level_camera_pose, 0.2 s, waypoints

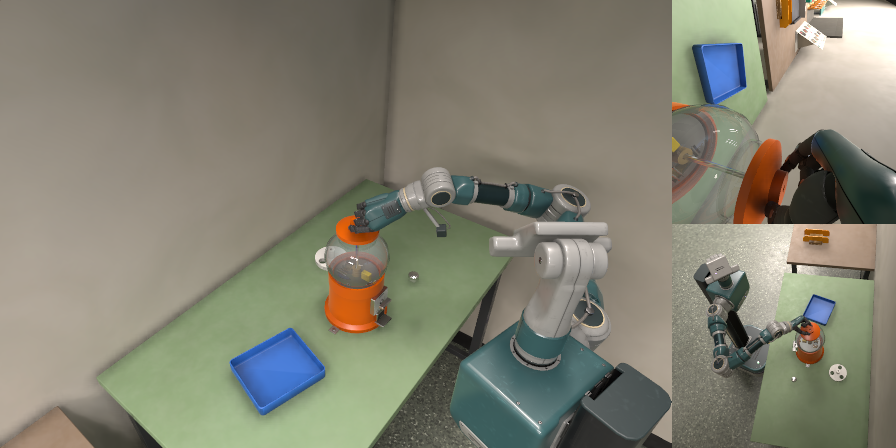R 52 738 954, -56 59 58, -72 1 -70, 21, tips 16 22 124, 15 71 126, 6 45 63, -10 42 57, -22 41 51. Base. Camera 1910, -1 61 79, 100 1 0
R513684489444559558428501430021t500500500i500500500m500500500r500500500l500500500 B500500500

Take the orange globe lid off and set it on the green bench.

R513677489445560558428501431006t501515496i502484496r500501499
